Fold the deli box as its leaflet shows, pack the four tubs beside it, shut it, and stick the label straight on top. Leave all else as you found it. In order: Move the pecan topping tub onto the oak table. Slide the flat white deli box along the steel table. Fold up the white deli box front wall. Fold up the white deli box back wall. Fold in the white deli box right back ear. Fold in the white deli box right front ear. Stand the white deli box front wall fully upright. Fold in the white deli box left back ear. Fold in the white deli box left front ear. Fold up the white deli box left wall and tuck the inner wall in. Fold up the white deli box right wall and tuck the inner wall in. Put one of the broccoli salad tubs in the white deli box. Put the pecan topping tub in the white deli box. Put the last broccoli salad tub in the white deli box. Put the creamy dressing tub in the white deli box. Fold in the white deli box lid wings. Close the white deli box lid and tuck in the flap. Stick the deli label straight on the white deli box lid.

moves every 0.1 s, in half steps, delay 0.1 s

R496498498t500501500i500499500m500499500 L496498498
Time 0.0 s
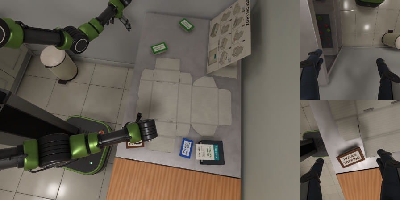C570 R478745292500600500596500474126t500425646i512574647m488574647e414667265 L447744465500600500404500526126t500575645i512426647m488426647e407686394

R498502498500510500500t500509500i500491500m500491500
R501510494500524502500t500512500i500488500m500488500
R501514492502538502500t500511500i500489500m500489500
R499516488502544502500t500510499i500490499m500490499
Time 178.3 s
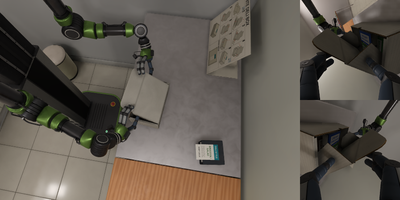C570 R475731316545520587463415538072t500454645i512544647m488543646e368693313 L491732371495519402552584514078t500548646i512453646m488453646e399692420

R475538503467480468500 L479536508513518457500
R479534504471482471500 L481532506511516459500
R486524502480488480500 L485522504507512473500
R489510495 L493510509t500498500
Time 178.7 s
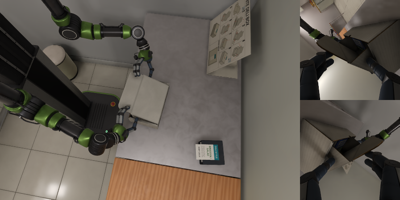C570 R472737316540527587447429546072t500454645i512543647m488543646e365692315 L488737372491527404569571513079t500549645i512453646m488453646e397692420

R487496470 L504496533
R482490444 L514490558i500501500
R478486423t500499500i500501500m500501500 L518486576
R478486425t500496500i500505500m500504500 L518486574t500501500
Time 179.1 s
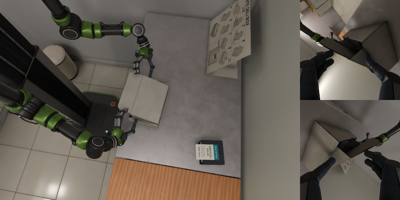C570 R470737311540528587445432548070t500455645i512542646m488543646e366692315 L489737378490528404572568512077t500547645i512453646m488453646e397692420

R486488448i500505500 L512490552
R491492475m500503500
Rt500499500
hold
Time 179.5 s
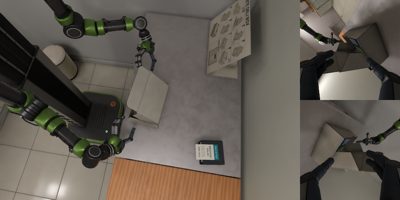C570 R468735302540528587445432547078t500452645i512547646m488547647e368693314 L491736386490528404572569512078t500548645i512453646m488453646e400692422

hold
R500500500 L498498502
R504502498 L500498504
hold
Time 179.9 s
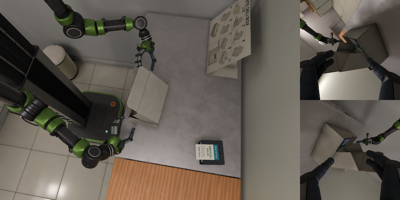C570 R468735302540528587445432547078t500452645i512547646m488547647e368693314 L491735386490528404572569512078t500548645i512453646m488453646e401692422

hold
hold
hold
R526482501508488505500t500496500i500504500m500504500 L494480497501498508500t500497500i500503500m500503500
R558466500517476508500t500488500i500512500m500512500 L493464493502496518500t500495500
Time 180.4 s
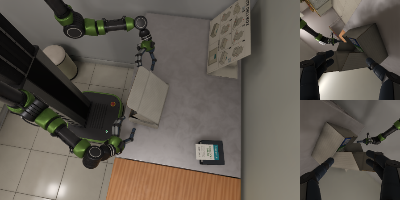C570 R469735302540528587445432547078t500452645i512547646m488547647e369693314 L491735386490528404572569512078t500548645i512453646m488453646e401692422

R588450502523468513500t500485500i500516500m500516500 L491450491503494527500t500498500i500502500
R602448505520466516500t500488500 L491448489503492528500
R609452516508468517500 L491446489503490528500
R609462530494472517500 L489446489503490528500
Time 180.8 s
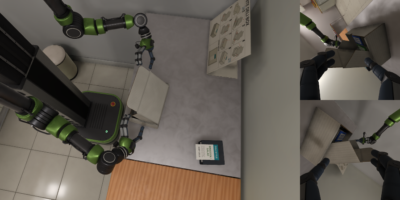C570 R483728303522520596443423529107t500438646i512562647m488562647e391690299 L490728385490528405561578516072t500545645i512455646m488455646e400692421

R600478543478478514500 L489448489505490527500
R591494550465486508500 L489448489507490525500
R577508553457492503500 L491452487510488523500
R569514552454498499500 L492458483514486522500
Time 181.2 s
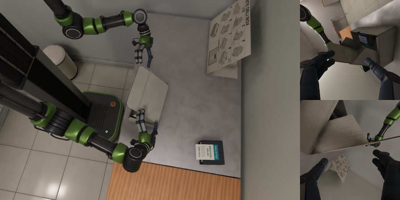C570 R499725309508532594446422531109t500436645i512563647m488563647e407685297 L489719383491530405547585523073t500545645i512455646m488455646e400692421

R563518549452500499500 L492464479518486518500
R559520545452502497500 L494470477521484514500
R557522545452502497500 L494476477521484510500
R556522542452502495500 L496480477521484508500
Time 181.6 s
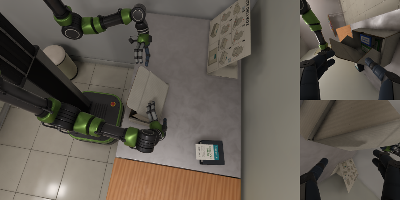C570 R510729317508557582445434551110t500436645i512563647m488563647e413683302 L488714380496539408535587535073t500545645i512455646m488455646e399692420

R556524542452502495500 L496482477521484506500
R556522542452502495500 L498484480524484505500
R554522540452502495500 L498486480524482505500
R554520540452502495500 L500488480524482503500
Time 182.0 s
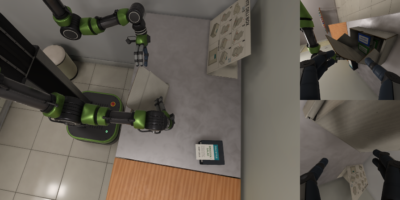C570 R520734324510576564444451567110t500436645i512563647m488563647e419680308 L488711376503551414528582549073t500545645i512455646m488455647e399692419

R552520538453502493500 L500490480524482501500
R554518538453502491500 L500492480524484499500
R552518538453502491500 L500492482524484499500
R552518536453502491500 L500494482524482499500
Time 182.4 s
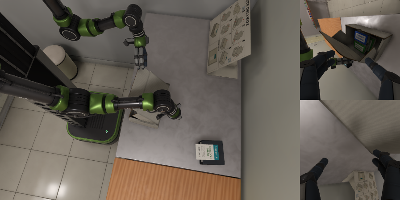C570 R528738329513589544444470577110t500436645i512563647m488563647e425677313 L489710373510561421522576562073t500545645i512455646m488455647e399692419

R548520536455500489500 L500494482524482499500
R541526531461500490500 L500496482525484497500
R519544524473498491500 L500496484525484497500
R500560514 L500496484525484497500
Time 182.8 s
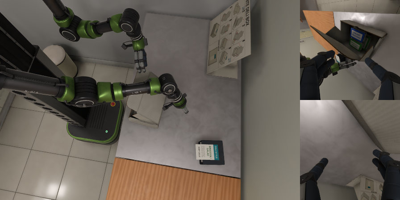C570 R537742334518596520443494582110t500436645i512563647m488563647e433670322 L490710371518571432516566574073t500545645i512455646m488455647e400692417

R483564508 L498496484525484495500
R477552506 L498496484523484494500
R479534504 L499496488517490496500
hold
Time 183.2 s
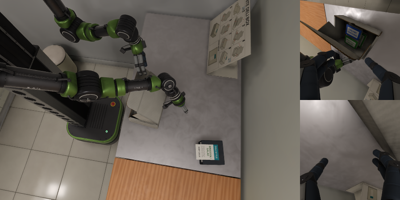C570 R537752336520597514443500582110t500436645i512563647m488563647e436667325 L490710369526579445511554583073t500545645i512455646m488455647e401692415

L498498498504498500500
hold
hold
hold
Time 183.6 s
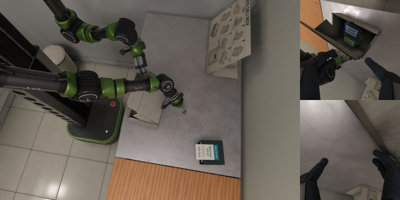C570 R535754337520597514443500582110t500436645i512563647m488563647e436667325 L490710368528581449509551586073t500545645i512455646m488455647e402692414

L479520504
L463540510
L450556513
L450556515498500500500t500497500i500503500m500503500
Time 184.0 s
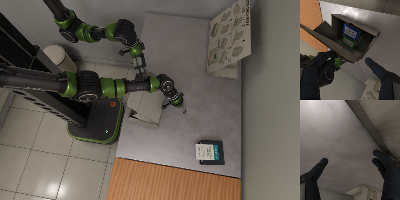C570 R536754336520597514443500582110t500436645i512563647m488563647e436667325 L487713369528581449509551586073t500545645i512455646m488455647e396692417

L465540508494502497500t500494500i500505500m500504500
L482522500490504497500t500486499i500510499m500510499
L494506495488506497500t500479496i500517498m500516498
L499500492488506499500t500479496i500518498m500516498
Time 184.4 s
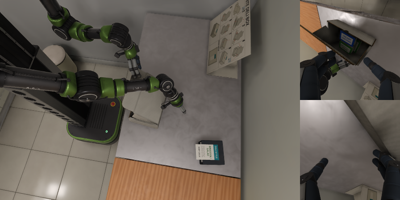C570 R535754337520597514443500582110t500436645i512563647m488563647e436667325 L482720370528579446510554584059t500537645i512460646m488461646e390693420

L499498492488506499500t500490498i500510499m500508499
L499498492486506496500t500508503i500499501m500497501
L497498494486506496500t500513504i500496502
L497498492486506496500t500509503i500498502m500498502
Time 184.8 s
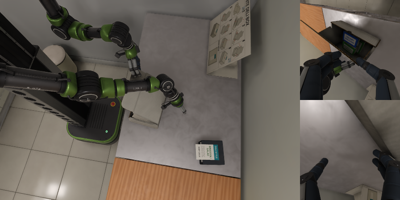C570 R536754336520597514443500582110t500436645i512563647m488563647e436667325 L482720369526575439514560579040t500527644i512470646m488470645e388693421

L497498492486506496500t500502501i500501501
L499498492486506496500t500496500i500504500m500503501
L499498492486506498500t500496499i500503499m500502499
L499498492486506498500t500487497i500510498m500509498
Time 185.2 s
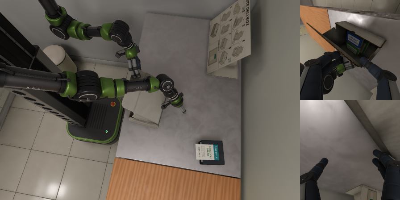C570 R535754337520597514443500582110t500436645i512563647m488563647e436667325 L482719367526570433517565574046t500532646i512469647m488469647e387693421

Lt500479494i500516496m500516496
L500498496496504498500t500500501i500501501m500501501
L500498498505512491500t500507502i500497501
L504494496514520481500t500510503i500496501
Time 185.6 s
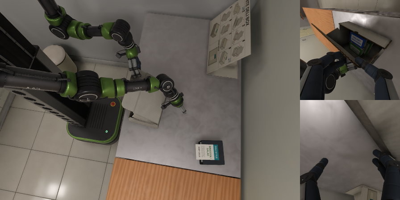C570 R536754337520597514443500582110t500436645i512563647m488563647e436667325 L482719366524566428519569570025t500521643i512476646m488480644e386693421

L507494495519528476500
L507494493519530474500t500502501i500497501
L505502494514522467500t500499500
L500510496506514460500
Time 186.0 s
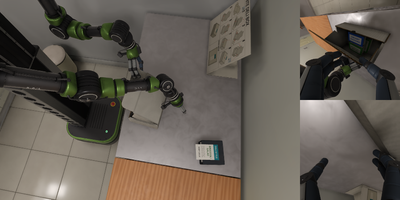C570 R536754337520597514443500582109t500436645i512562647m488563647e436667325 L483719366522569431536560571042t500531646i512471647m488473647e387693421

L494516497499508454500t500496499i500501500
L494518497495506451500
Ri500505499 L494518497496506449500i500501500m500501500
Ri500506498 L496520496496506449500t500493498i500505499m500504499
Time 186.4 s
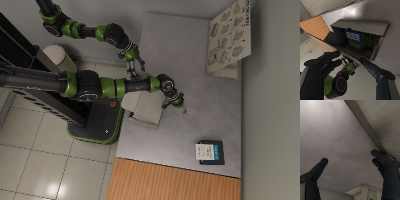C570 R536754336520597514443500582107t500436645i512559648m488563647e436667325 L484721366533563430552550569044t500532646i512468647m488473647e377692425

Ri500508498 L498520496496504449500t500490497i500508499m500507498
Ri500508498 L500520496496502449500t500486496i500512498m500509497
Ri500508498 L501520494496502449500i500513498
Ri500507498 L503518494496500449500m500504499
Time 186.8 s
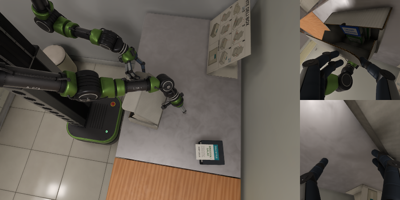C570 R536754336520597514443500582109t500436645i512562647m488563647e436667325 L484724366548548426566535566038t500528645i512465646m488480645e366689431

Ri500506498 L503518494497500451500t500491497i500514498m500501500
L503516494497500453500t500493498i500513498m500499500
L498516496488498466500t500495499i500512499m500498501
L496516500474494481500t500499500i500509499m500493502
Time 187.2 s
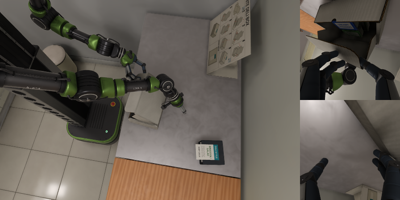C570 R536754336520597514443500582110t500436645i512565646m488563647e436667325 L485727365559531425573519565035t500526644i512464647m488482644e364688433

L496514504467486492500t500505501i500505500m500488502
Ri500502499 L497514508464478494500i500505500m500490502
L499512510467470490500t500510501i500501500m500489501
Ri500502499 L501510510469464487500t500504500i500504499m500496500
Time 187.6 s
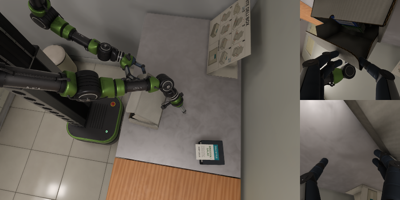C570 R535754337520597514443500582110t500436645i512565646m488563647e436667325 L485729366565514426570528566044t500529645i512465647m488472647e364688434

Ri500502499 L503510510474466477500t500511500i500498499m500491500
L507510511480474466500t500507501i500503500m500498500
Ri500503499 L509508509485482458500t500517500i500496500m500491500
L509506507491488457500t500509501i500502500m500498500
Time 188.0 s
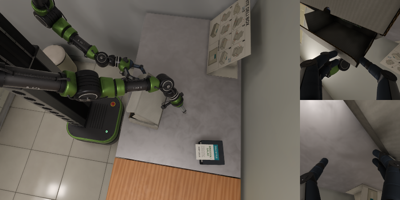C570 R536754337520597514443500582109t500436645i512562647m488563647e437666325 L485731368577497436562530572053t500533645i512460646m488465647e368689436

L510498503506496464500t500508500i500497500m500492500
Ri500505499 L510492499525502477500t500501500i500499500m500495500
L512488499540506486500t500503500i500497500m500493500
L514486498547508491500t500501500i500498500m500496500
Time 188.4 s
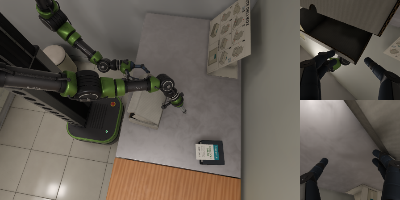C570 R536754337520597514443500582109t500436645i512562646m488563647e436666325 L486731368576482437565517574070t500545646i512456646m488459647e373690432

L514486498549510493500t500503500i500497500m500496500
Ri500504499 L515486496551508494500i500498500
L513486495551508494500
L509486491551506492500
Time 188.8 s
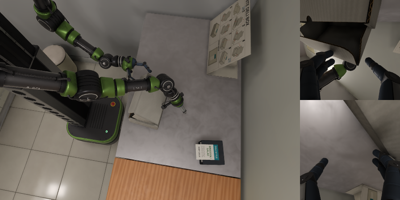C570 R536754337520597514443500582109t500436645i512563647m488563647e436666325 L488730368571500429571493570077t500547646i512451646m488454647e370690431

L507486489551506490500i500501501
L507486489549506489500t500499500i500503501
L507488489549506489500t500497500i500504501m500502500
L506490487547506489500t500493500i500507501m500505500
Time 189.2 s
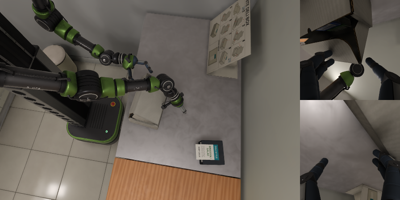C570 R536754337520597514443500582109t500436645i512563647m488563647e436666325 L489729366567517428573471561078t500547646i512449646m488454647e368689431

L502492486544506489500t500485499i500515500m500512499
L499496488537504490500t500477496i500523499m500518498
Ri500504499 L497498488533504492500t500477495i500526498m500519497
L497500488531504493500t500504501i500502500m500499501
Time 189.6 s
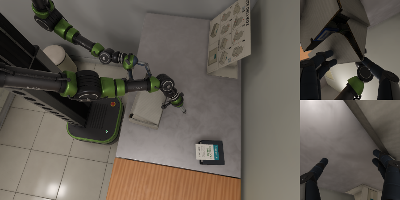C570 R536754336520597514443500582110t500436645i512563647m488563647e436666325 L489729364565530430574456550057t500534645i512455646m488464646e368689432

L498502486531504493500i500502500
L498502486529504493500t500514503i500500501m500491502
L497502488523504494500t500506501m500496500
Lm500498500
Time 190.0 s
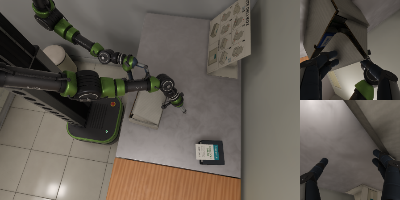C570 R536754337520597514443500582110t500436645i512563647m488563647e436666325 L488730362564540434574446539055t500536645i512462646m488465647e369689432

L500498496506500497500
hold
hold
hold
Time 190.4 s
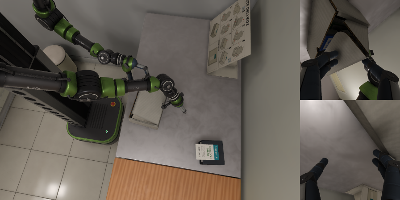C570 R536754337520597514443500582110t500436645i512563647m488563647e436666325 L488730361563544436574443534057t500538646i512464647m488463647e369689433

L500506502489490495500i500499501
L495516506481482490500
L491528507475478487500
L491532509475476487500
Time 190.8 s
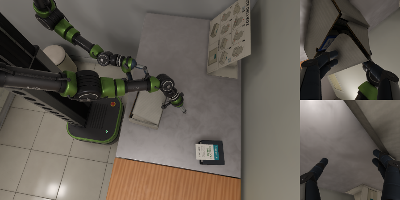C570 R536754337520597514443500582110t500436645i512563647m488563647e436666325 L487733361569536437570444544058t500538646i512462647m488463647e370690433

L489536509477476485500
L487536509483480488500i500501500
L489524511492496499500
L491508513501514512500
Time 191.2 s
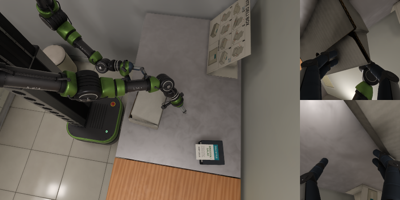C570 R536754336520597514443500582110t500436645i512563647m488563647e436666325 L486738362576526441562445555060t500539646i512461647m488463647e374690433

L490498515506526521500t500499499i500503499
L488502517508528523500i500505499
Ri500502499 L484518514508518519500t500497499i500502499m500502499
L481538512t500499500m500500499
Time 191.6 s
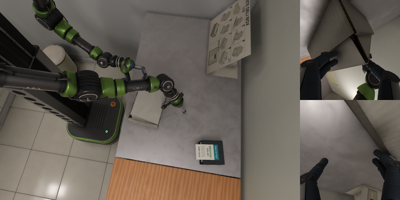C570 R536754337520597514443500582110t500436645i512564646m488563647e436667325 L484739364564535432574450545058t500539645i512464646m488463647e369689433

L481550508t500499500i500499500m500499500
R496498498500500500500i500501500 L483556506m500499500
L487556505t500498500
Ri500501500 L490554503
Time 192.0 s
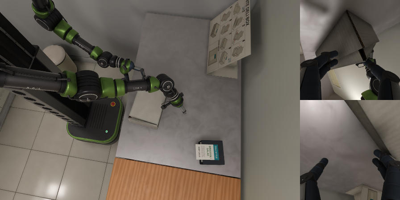C570 R535754336520597514443500582110t500436645i512565646m488563647e436667325 L482747365562539432577452542059t500539645i512463646m488463646e368689432

Ri500499500 L494538501
L496520500
hold
R498498500 Lt500497500
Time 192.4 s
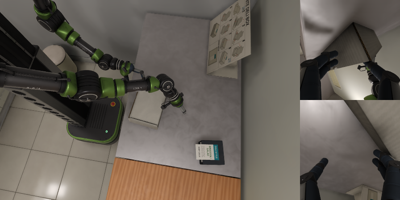C570 R535754336520597514443500582110t500436645i512564646m488563647e436667325 L481753366562538432577452542059t500540645i512463646m488463646e371690431

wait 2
Lt500495500
Ri500499500
R502480498 L494492501t500505501i500491500m500490500
R511446495 L492474501500500504500t500516500i500482500m500482500
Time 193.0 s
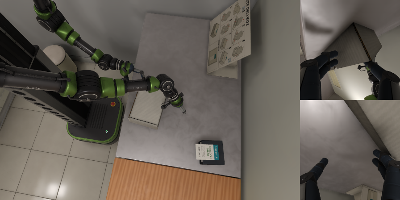C570 R535754336520597514443500582110t500436645i512563646m488563647e436666325 L481753366562538432577451542059t500540645i512463646m488463646e371690431

R511420489502502498500t500508500i500491500m500492500 L492460499499498508500t500527499i500475500m500475500
R504412482506508497500t500512500i500487500m500488500 L498452496494496513500m500481500
R493428469513516493500t500512500i500487500m500488500 L503456492492496519500t500512499
R485458454521524490500t500512500i500487500m500488500 L507462489492496521500
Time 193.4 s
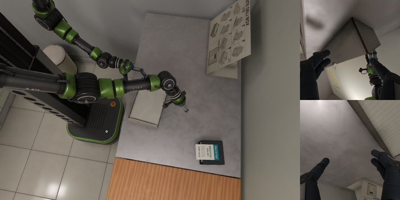C570 R537742335521597515445499583093t500444646i512554646m488555647e432671323 L480747366561541432578456544107t500564645i512439647m488439647e367689433

R482484442528530487500t500512500i500487500m500488500 L512464485492498519500t500499500
R481498436530534485500t500512500i500487500m500488500 L514466483492498515500
R481500432532536485500t500512500i500488500m500488500 L518468484492500513500
R479500431532536483500t500512500i500488500m500488500 L522470484493500509500
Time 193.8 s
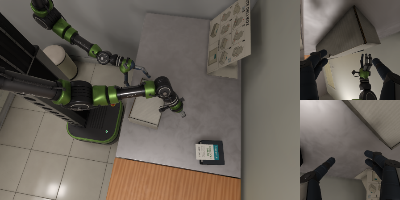C570 R535739326532592525460489591065t500458646i512539646m488541647e424678316 L483742364557544431582467547109t500564645i512437646m488437647e367689433

R477500431532536483500t500512500i500488500m500488500 L528472487495498508500
R476502429530534483500t500508500i500494500m500492500 L530476487499498506500
R476500429530534485500t500504499m500497499 L534478488504498504500
R476502427530536485500t500503500i500497500m500497500 L538480488506498503500
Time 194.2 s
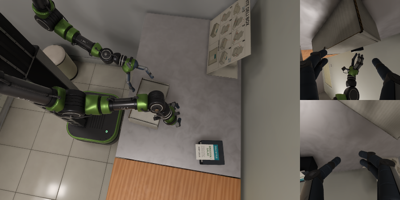C570 R532739316544584532475477594043t500470646i512528646m488530647e417682312 L487738362556545430583472548109t500564645i512437646m488437647e369690432

R476502427530536485500t500503500i500498500m500498500 L539484490510498503500
R476502427530536483500t500507498i500495499m500495499 L541486490512500503500
R476500425530536483500t500501500i500499500m500499500 L541488490514500502500
R474502425530536483500t500505499i500496499m500496499 L543488493516500502500
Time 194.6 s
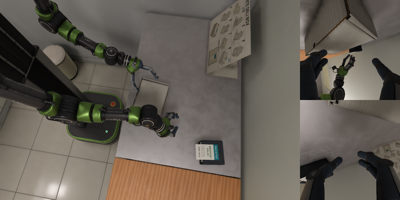C570 R529739302560572536493460591034t500475645i512525646m488527646e407686307 L494735360555550433583471547109t500564645i512437646m488437647e375691428

R472500424530536483500t500498501i500500501m500499501 L543490493518500502500
R472502424530536485500t500502500i500498500m500498500 L545490493520500504500
R470502424530536485500t500498501i500501501m500500501 L545490493520500504500
R470504424530538485500 L547488493521500506500
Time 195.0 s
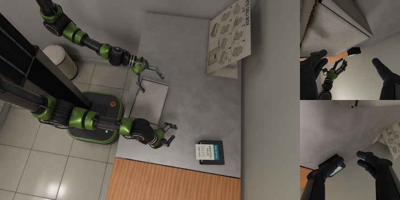C570 R525739291572561534506447584032t500475645i512524646m488525646e402688305 L501734358555556438584468545109t500564645i512437646m488437647e380692425

R468504424530538483500 L549488493523502507500
R468502424530538483500t500499500 L549488493523504509500
R468504422530536485500 L549488493525504509500
R466504422528536485500 L549486493525506511500
